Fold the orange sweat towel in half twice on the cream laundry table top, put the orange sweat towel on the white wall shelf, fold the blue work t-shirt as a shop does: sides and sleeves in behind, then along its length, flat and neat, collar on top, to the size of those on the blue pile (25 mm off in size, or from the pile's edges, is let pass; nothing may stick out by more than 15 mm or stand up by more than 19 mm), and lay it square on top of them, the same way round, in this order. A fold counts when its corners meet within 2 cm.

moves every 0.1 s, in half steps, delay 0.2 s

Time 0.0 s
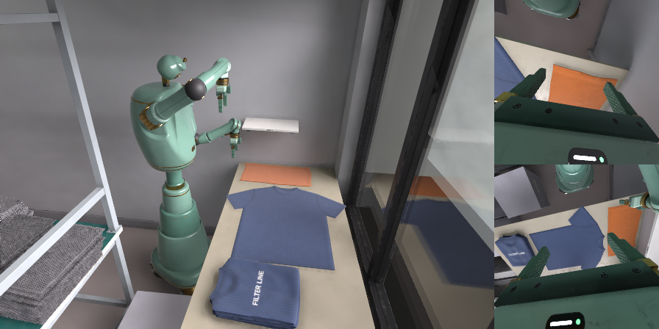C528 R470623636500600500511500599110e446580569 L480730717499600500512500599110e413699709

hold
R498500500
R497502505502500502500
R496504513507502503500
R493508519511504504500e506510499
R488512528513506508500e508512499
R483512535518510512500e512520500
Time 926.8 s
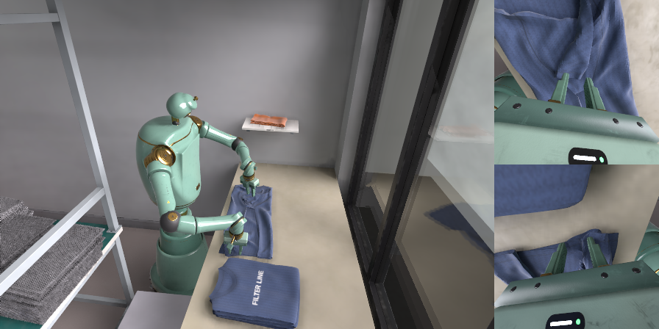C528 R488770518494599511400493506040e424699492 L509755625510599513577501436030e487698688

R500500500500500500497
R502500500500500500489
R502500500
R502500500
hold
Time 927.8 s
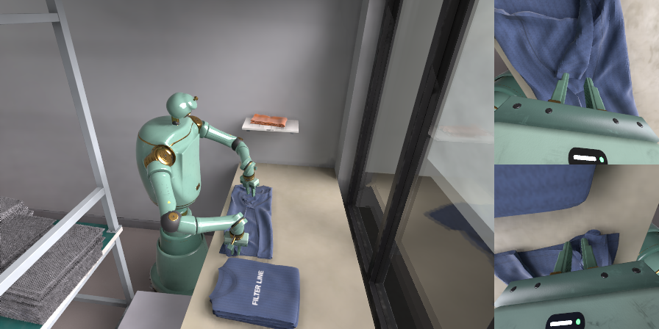C528 R489771518494599511400493506019e425699492 L509755625510599513577501436030e487698688

R500500502500500500491
R502500502
hold
hold
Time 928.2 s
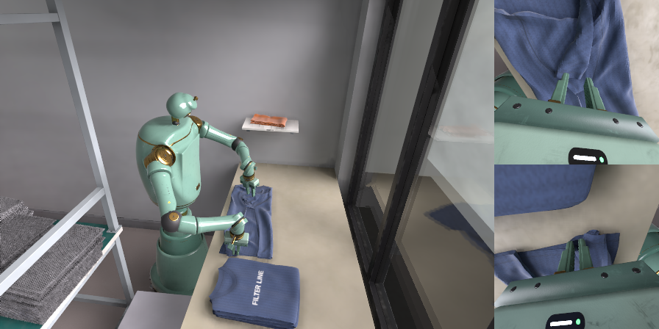C528 R489771518493599511400493506010e425699492 L508755625510599513577501436030e487698688

R500500500500500500495
R500500500500500500495
hold
hold
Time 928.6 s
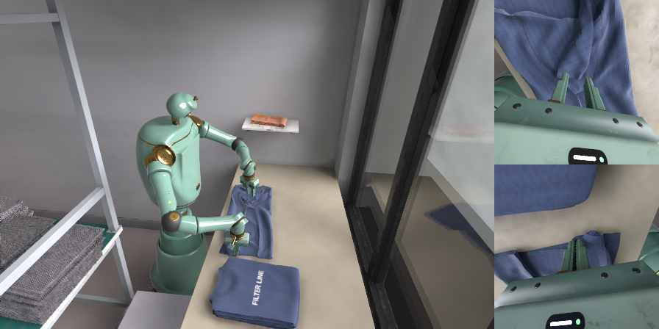C528 R489771518493599511400493506003e425699492 L508755625510599513577501436030e487698688

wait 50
R498496500502500498500
R496492501
R492488499502502498500
R490486499501502496500
R490484501501502496500
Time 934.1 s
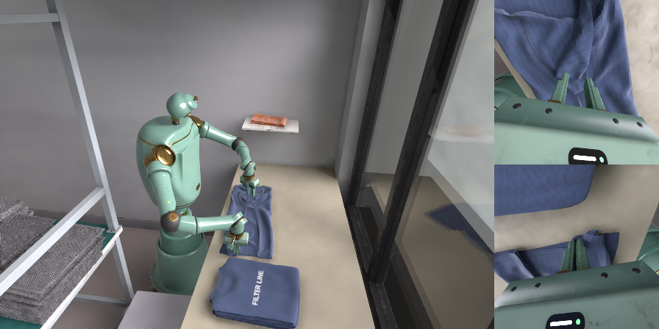C528 R488769518495599512400494507003e424698491 L509755625510599513577501436030e487698688

R488482502501502496500
R486482500
R486482500502502498500
R486482500502502498500
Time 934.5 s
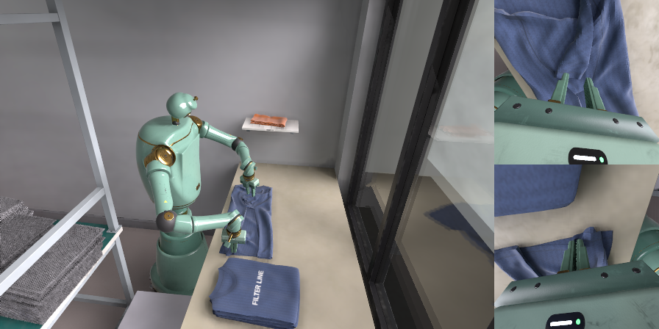C528 R486766518498599512400497508003e420696488 L509755625510599513577501436030e487698688

R484482502501502496500
R486484502
R488486500502502498500
R490490499
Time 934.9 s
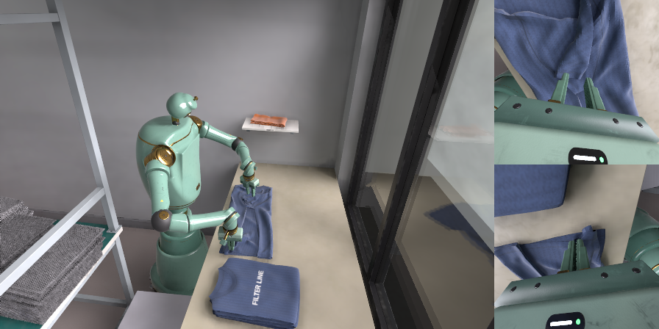C528 R483762518501599513400500509003e416693486 L508755625510599513577501436030e487698688

R492494501
hold
hold
hold
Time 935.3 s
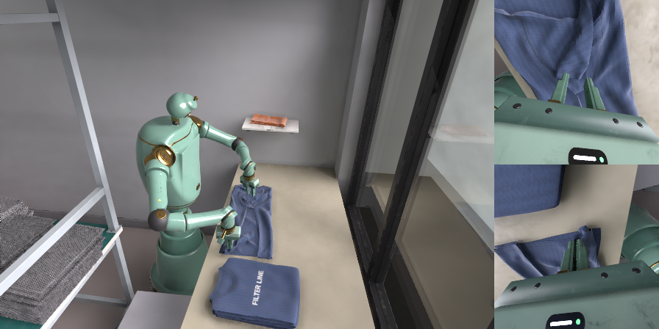C528 R481761519501599514400500510003e415692485 L509755625510599513577501436030e487698688

R496496501
R492492499
R488488500500500498500
R484484500
R480482501500500498500
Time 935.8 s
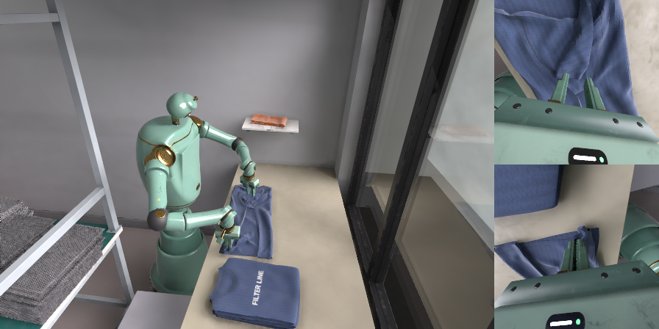C528 R480760519502599514400500510003e413691484 L509755625510599513577501436030e487698688

R478482501500500498500
R476482501500500498500
R474484502500500498500
R474488504499500496500
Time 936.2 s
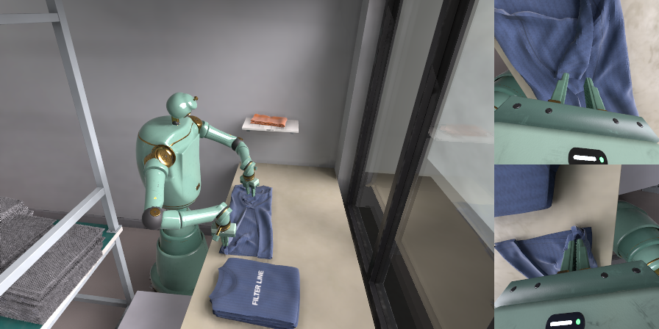C528 R476756519504599513401502510003e409687482 L509755625510599513577501436030e487698688

R474490504
R474492502502500498500
R472494502501500496500
R472494502499500494500
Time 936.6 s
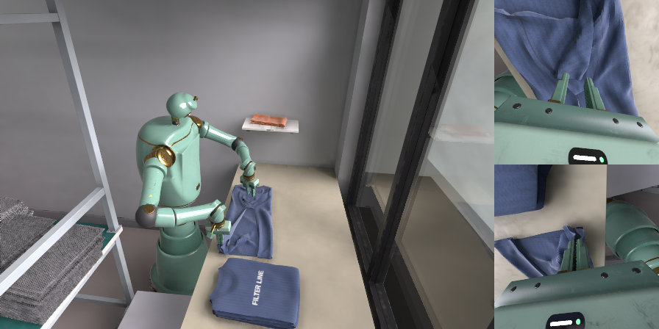C528 R470754519506599514401505510003e404682480 L508755625510599513577501436030e487698688

R470494502499500496500
R472496502499500496500
R472500502499500496500
R472502502499500496500
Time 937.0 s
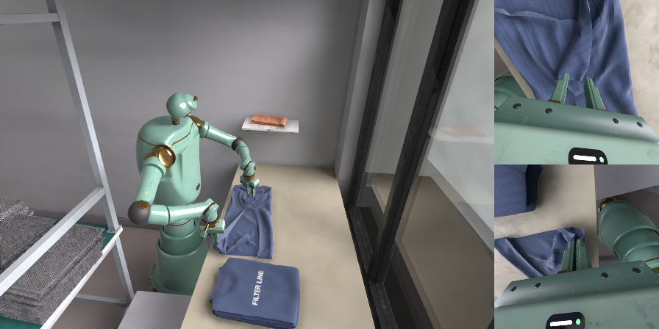C528 R464753520510599513401509510003e398677479 L508755625510599513577501436030e487698688

R472502502499500494500
R474504502
R478504503501500496500
R484504502
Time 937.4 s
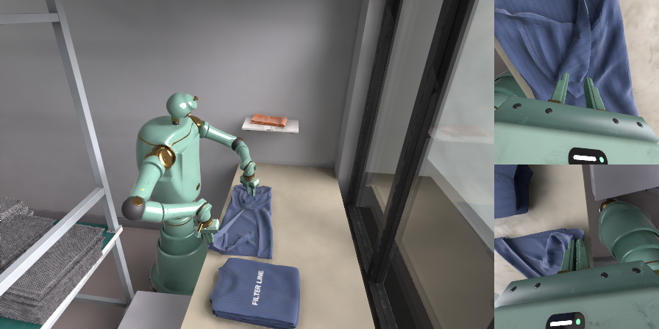C528 R458753520513598512401512510003e394671478 L508755625510599513577501436030e487698688

R488502502500500498500
R494502501
hold
hold
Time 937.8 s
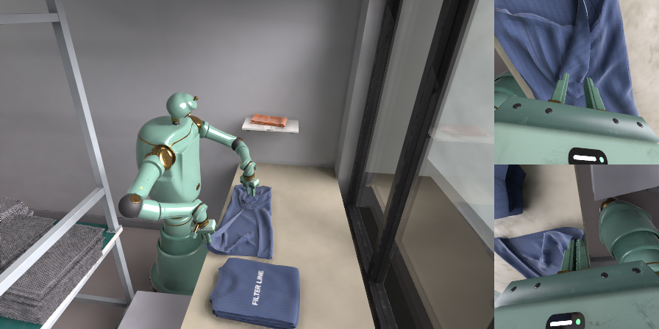C528 R456754520515598513401514510003e393669478 L508755625510599513577501436030e487698688

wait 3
R496500503
R495500505
R491500507502502500500
R489502510504502499500
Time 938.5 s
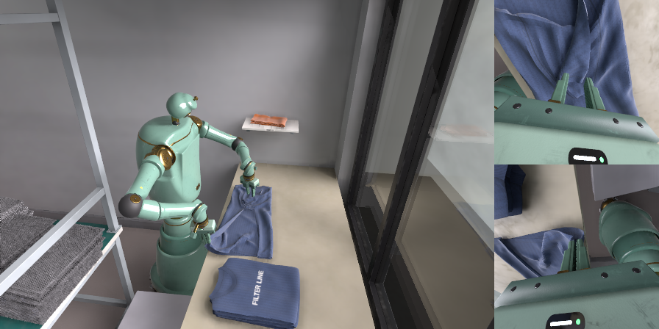C528 R455754521515598513401514510003e392669478 L508755625510599513577501436030e487698688

R486504512504502499500
R484504514504504501500
R484504514504504501500
R484506512504504501500
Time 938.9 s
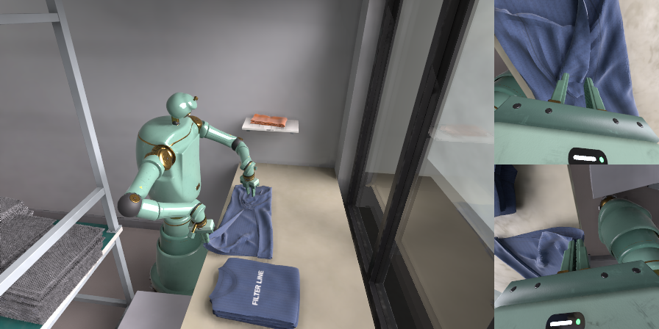C528 R453755523515598515402513513003e392668478 L508755625510599513577501436030e487698688

R484506512504504501500
R484506512504502501500
R483506511504502499500
R483506511504504499500
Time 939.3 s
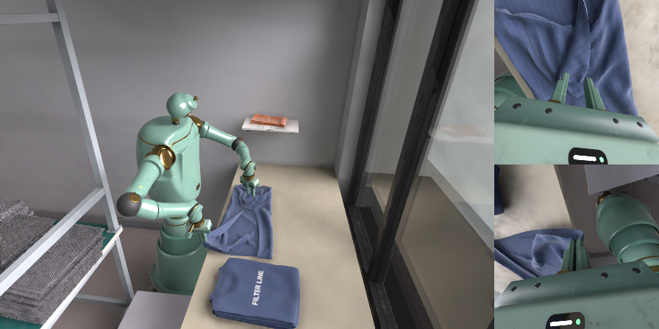C528 R450756526515597517402512515003e391668478 L508755625510599513577501436030e487698688

R481508511504504501500
R483508509504502501500
R485508508504502499500
R485506508502502500500
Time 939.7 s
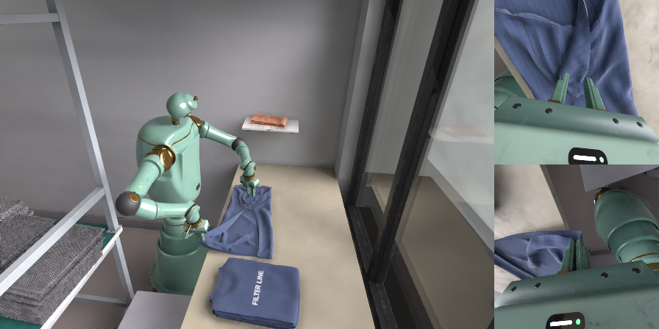C528 R445758528515597521402511518003e390666478 L508755625510599513577501436030e487698688

R489504506502502502500
R492502503
R496502501500502500500
hold
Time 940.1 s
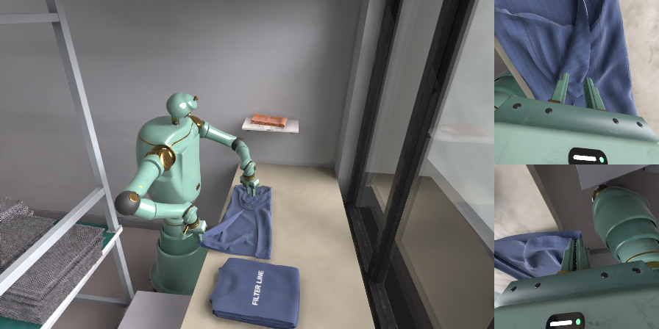C528 R443759529515596522402510520003e390666478 L508755625510599513577501436030e487698688

hold
hold
hold
hold
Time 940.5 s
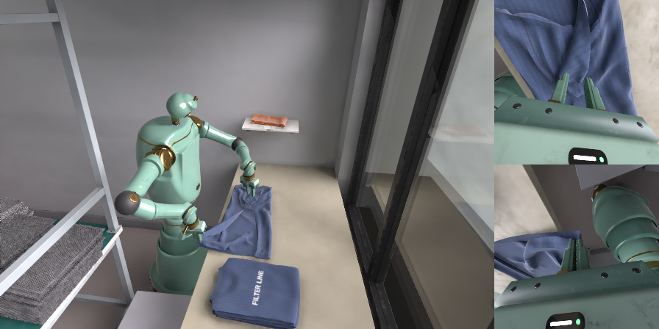C528 R443760529515596522403510520003e390666478 L508755625510599513577501436030e487698688

R504496497
R508490497500498500500
R513486494498498502500
R519484493498498502500
R525482492498498502500
R527482490499498504500
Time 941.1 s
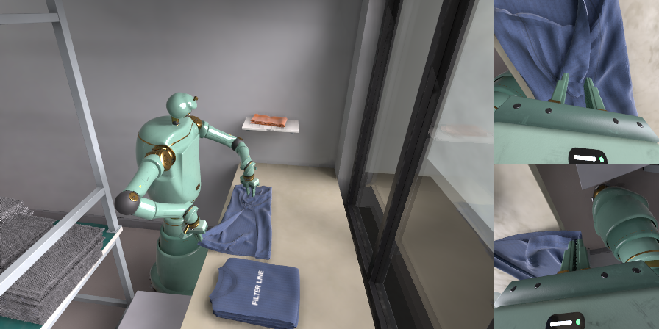C528 R446757528514597521402510519003e390666478 L508755625510599513577501436030e487698688

R529484490497496505500
R531486489497496505500
R533488489497498508500
R531490489499498510500
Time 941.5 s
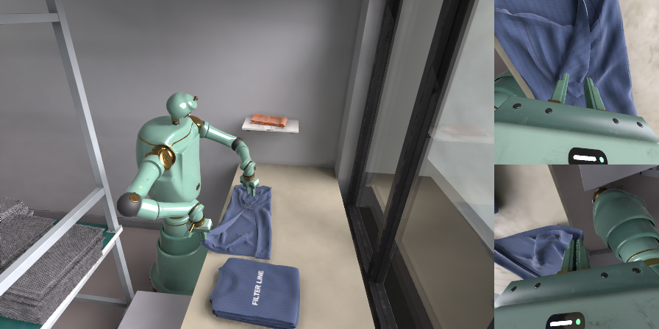C528 R452754526510598520402507516003e393670478 L508755625510599513577501436030e487698688

R531492489499498510500
R531494489498498512500
R533494491498496512500
R533496491500496512500
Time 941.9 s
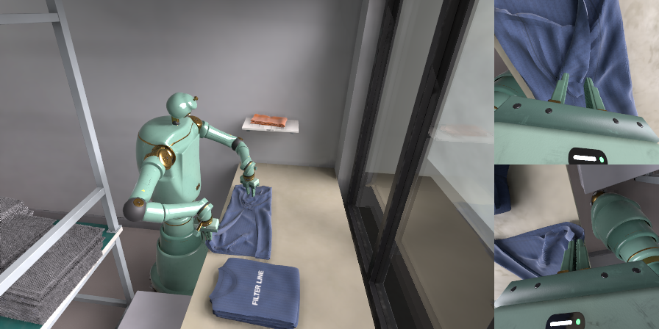C528 R459752523501598519401498515003e398677479 L508755625510599513577501436030e487698688

R531500491500498514500
R529506492498498516500
R529512492499498518500
R529514494501498518500
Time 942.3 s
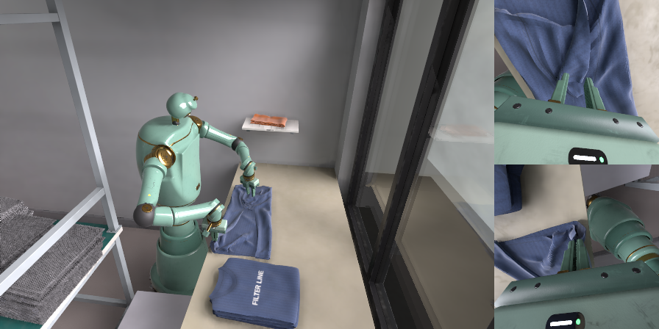C528 R465752522492598519401489513003e407685481 L508755625510599513577501436030e487698688

R527516494500498516500
R527518494500498516500
R527518494500498516500
R525518494500498516500
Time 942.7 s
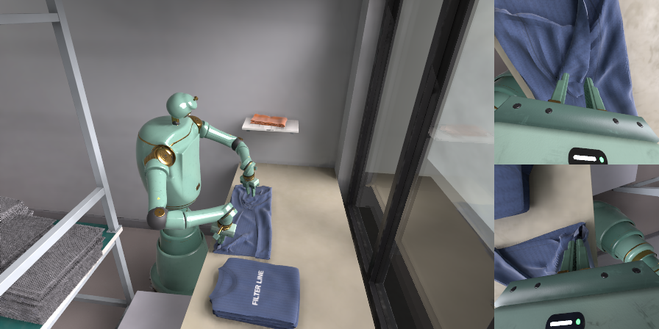C528 R473756520476595519404474511002e418691486 L508755625510599513577501436030e487698688

R525518494498498514500
R525518494498498514500
R523518495500498512500
R520516495499500510500
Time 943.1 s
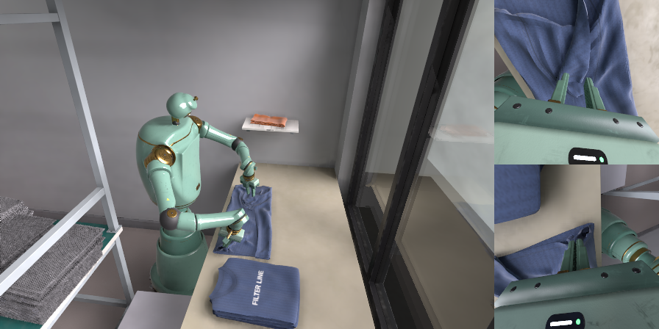C528 R478760519466592519407464510002e429695491 L509755625510599513577501436030e487698688

R514512498499500508500
R508508499
R504504499498500502500
hold
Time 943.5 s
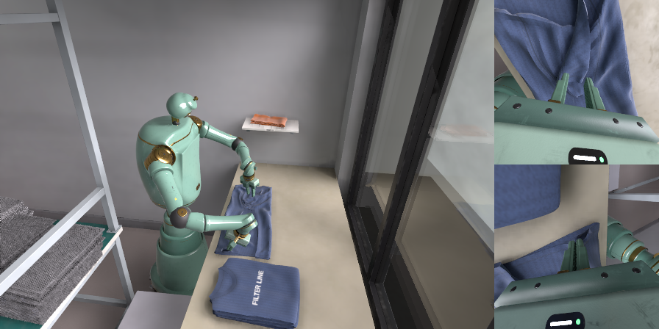C528 R482763518459589519410457509002e435696496 L509755625510599513577501436030e487698688

hold
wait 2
R500500500
R502500498
R505502495500498502500
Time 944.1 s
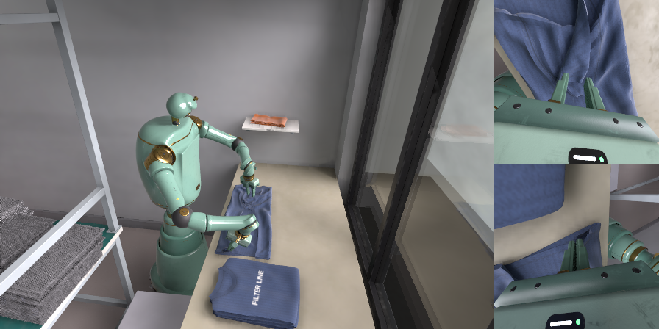C528 R482763518458589518411456509002e436697496 L508755625510599513577501436030e487698688

R507504495
R507506495500500502500
R507506493500500502500
R507506493501500504500
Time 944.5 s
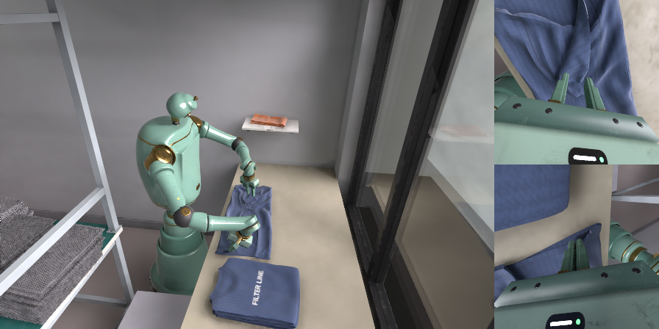C528 R483764517457588518411455508002e438697498 L509755625510599513577501436030e487698688

R507506493
R507506493500500502500
R507506491501500504500
R505506491
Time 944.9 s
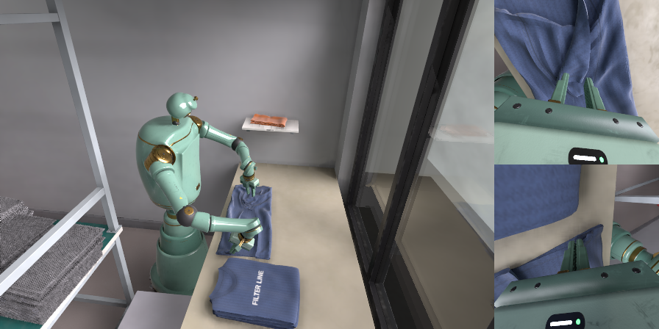C528 R485766515455587519412453508002e440698500 L509755625510599513577501436030e487698688

R503506493498500502500
R503504493498500502500
hold
R502500500
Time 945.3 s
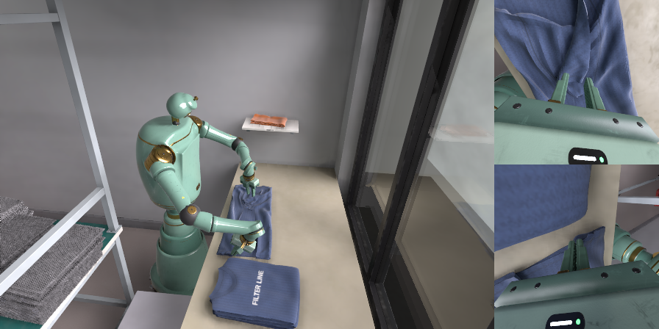C528 R486767514453586519413451508002e443698503 L509755625510599513577501436030e487698688

R500500500
hold
hold
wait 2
R496496503500500498500
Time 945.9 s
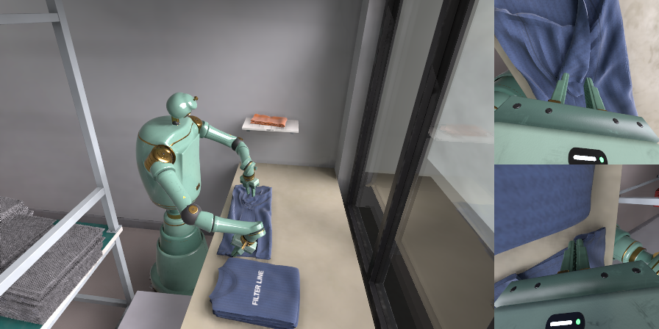C528 R486768513452586518414450508002e443698503 L509755625510599513577501436030e487698688

R493492505499500496500
R487486508501500492500
R481482509501500490500
R477480511498500486500
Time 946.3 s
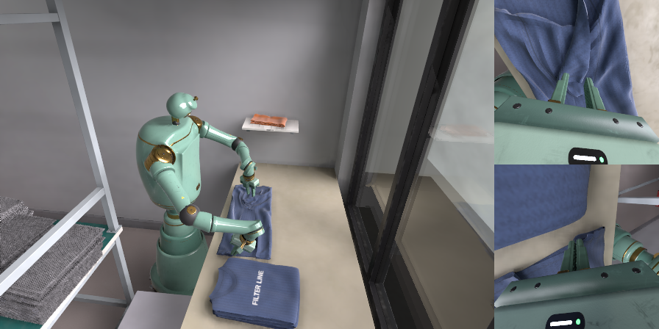C528 R485766514455588518412453508002e440698500 L509755625510599513577501436030e487698688

R477480511498500484500
R473478510500502484500
R473478510502502484500
R473478508500502484500
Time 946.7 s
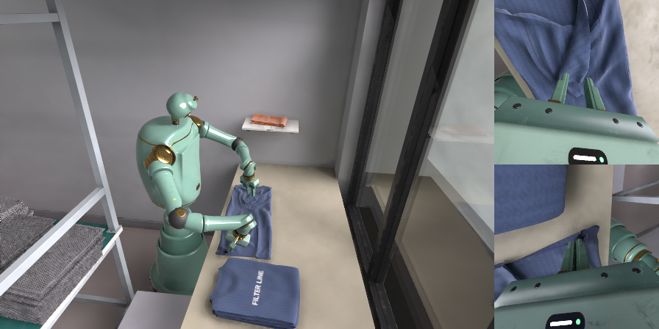C528 R480762517466593517407464509002e430695492 L509755625510599513577501436030e487698688

R471478508500502484500
R469478509502502484500
R471480508501502482500
R471486506499502482500
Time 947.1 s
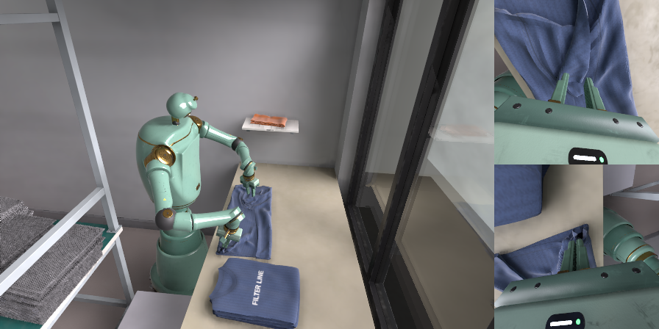C528 R474757519479596517403477511002e418691486 L509755625510599513577501436030e487698688

R469490507500502484500
R469494507500502484500
R469496507500502484500
R467496507500502484500
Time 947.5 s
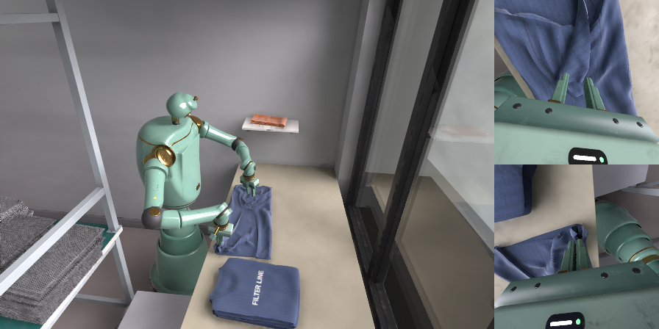C528 R468755520492598517401490512002e407686481 L509755625510599513577501436030e487698688

R467496507500502484500
R467496509500502486500
R471498508500502488500
R479498505501502490500
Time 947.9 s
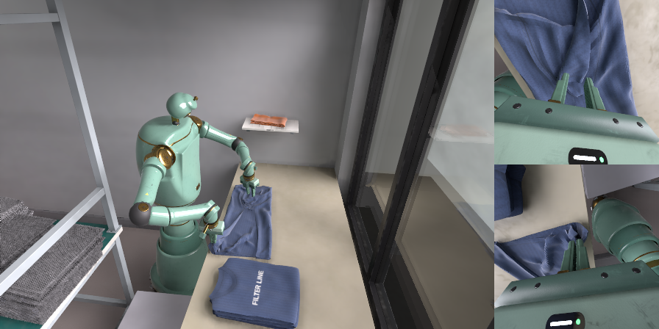C528 R461754522504599516401502514002e398678479 L508755625510599513577501436030e487698688

R486498502501502494500
R492500501
hold
hold
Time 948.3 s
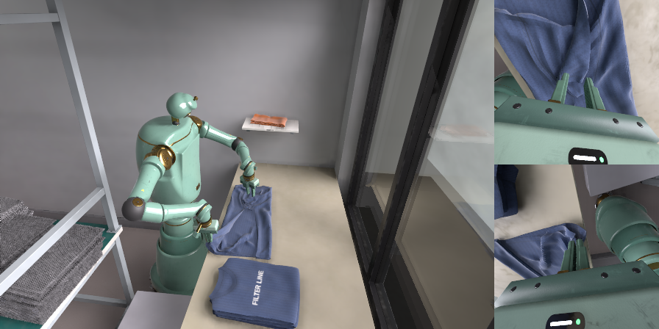C528 R457754522509598517401507515002e395673478 L508755625510599513577501436030e487698688

hold
R504498499
R508498499499498504500
R514500496499498508500
R520500497501500510500
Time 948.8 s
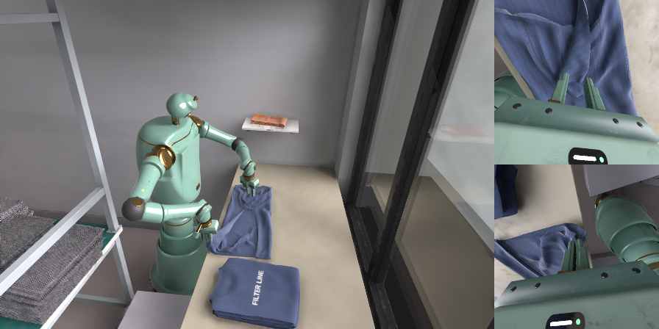C528 R458754522508598516401506515002e395674478 L508755625510599513577501436030e487698688

R524500497502500512500
R524500497500498516500
R524498497500498516500
R526498496500498514500
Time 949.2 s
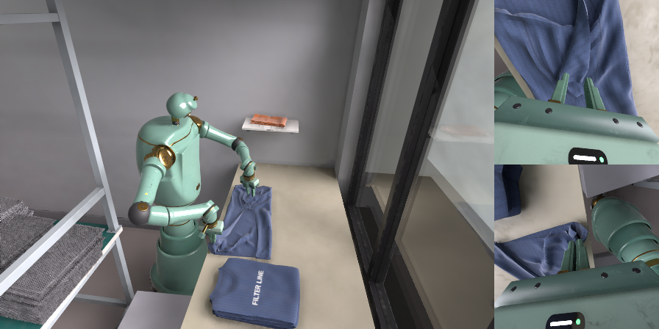C528 R463754521498598517401496514002e401681480 L508755625510599513577501436030e487698688

R524502497500498514500
R522506499500498516500
R522510499500498516500
R522516497500498514500
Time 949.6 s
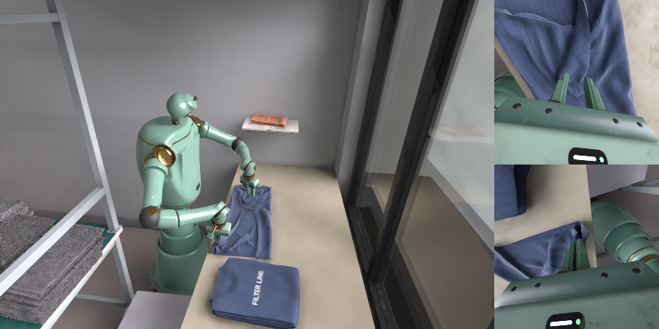C528 R468755520486597518402484512002e410688483 L508755625510599513577501436030e487698688

R522518497500500514500
R522518497500500514500
R520518497500498514500
R520518497500498514500
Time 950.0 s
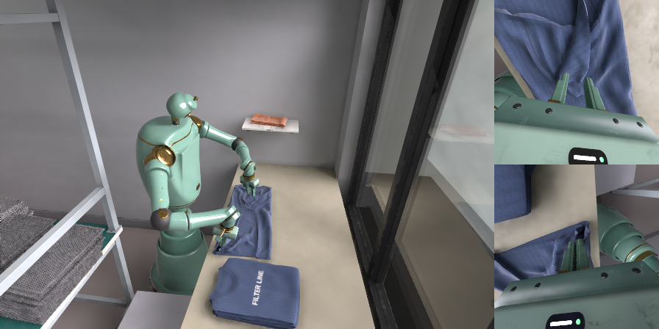C528 R473759520475595518404473511002e419693487 L508755625510599513577501436030e487698688

R520516499500498512500
R520516499500498512500
R520518497500498512500
R518518497500500512500
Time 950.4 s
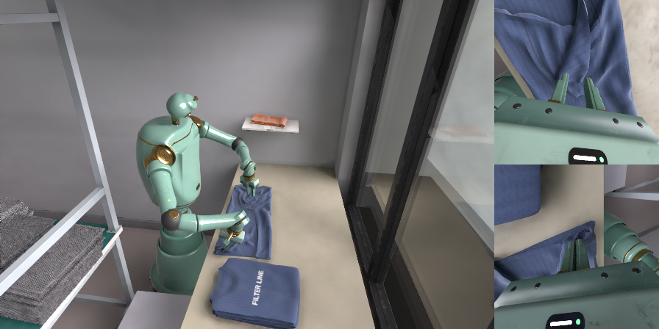C528 R477763519465592518408463510002e428696492 L508755625510599513577501436030e487698688

R516518498501500510500
R514514498501498508500
R510510499499498506500
R506508499499500504500
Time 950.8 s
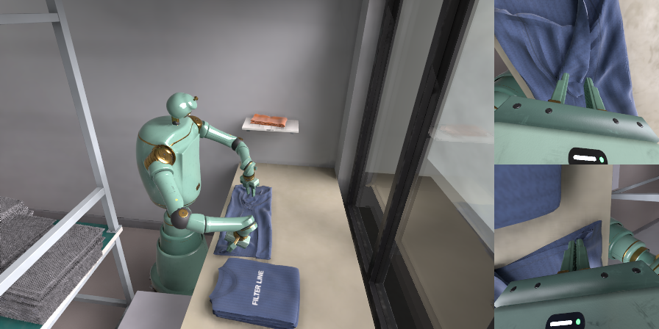C528 R481766519457588519411455508002e436698497 L509755625510599513577501436030e487698688

R504504499
R502500500500500500500
hold
hold
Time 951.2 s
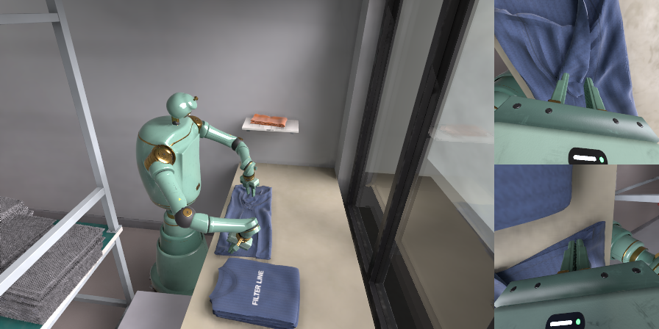C528 R482768518455588518412453509002e438699499 L508755625510599513577501436030e487698688

hold
R502500500500500502500
R504500501
R506500501500500502500
R506500499
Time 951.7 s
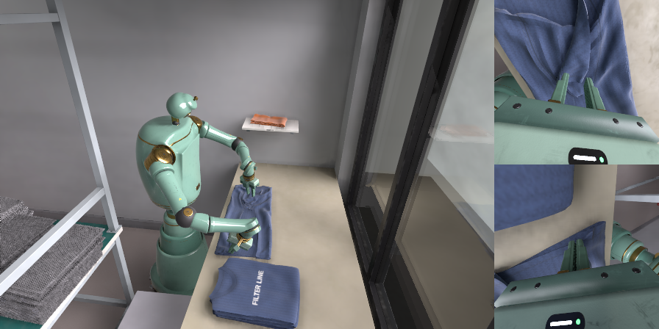C528 R483768519454587519412452508002e439699500 L509755625510599513577501436030e487698688

R506500499500500502500
R506500501500500502500
R506500501500500502500
R504500499500500502500
